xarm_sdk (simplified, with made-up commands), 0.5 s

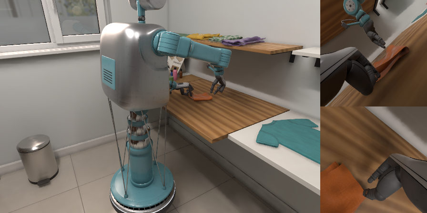R 563 -109 826, -41 15 -90, 85 -29 -44, 15, tips 13 16 124, 17 48 125, 6 44 74. L 465 25 793, 52 -30 -80, -69 40 -60, 0, tips 21 -44 80, 19 -41 122, 6 -44 74. Base. Camera -500 -982 1328, 51 75 -41, 82 -57 -2
right.set_servo_cartesian([562.6, -109.3, 826.0, -154.1, -0.3, 70.8])
right.set_gripper_position(131)
right.move_thumb(13.3, 16.1, 123.9)
right.move_index(17.2, 48.0, 124.6)
right.move_middle(6.3, 43.8, 74.1)
left.set_servo_cartesian([464.9, 24.7, 793.4, -143.1, -0.2, -120.0])
left.set_gripper_position(0)
left.move_thumb(20.8, -43.7, 80.4)
left.move_index(18.6, -41.4, 122.2)
left.move_middle(6.4, -43.9, 74.3)
base.move(0.0, 0.0, 0.0)

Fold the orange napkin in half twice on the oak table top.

right.set_servo_cartesian([561.5, -104.0, 829.3, -156.4, -0.6, 75.6])
right.set_gripper_position(130)
right.move_thumb(13.2, 15.9, 123.9)
right.move_index(17.0, 47.7, 124.8)
right.move_middle(6.4, 43.8, 74.0)
left.set_servo_cartesian([458.5, 26.6, 791.0, -143.6, 0.0, -117.1])
left.move_thumb(21.1, -43.9, 80.7)
left.move_index(18.6, -38.3, 120.4)
left.move_middle(6.3, -43.6, 74.5)
